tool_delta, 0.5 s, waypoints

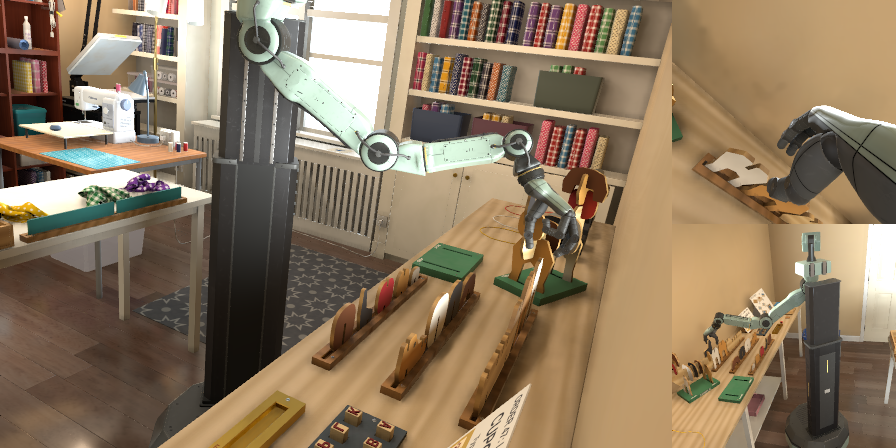R 568 407 1244, -10 98 -18, 87 0 -50, 50, tips 19 22 149, 31 90 150, 8 90 150, -13 48 80. Base. Camera 632, 3 31 95, 99 -11 0

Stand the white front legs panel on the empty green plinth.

R512497560500500500481t500509500i500490501m500490500r500500500 B500500500
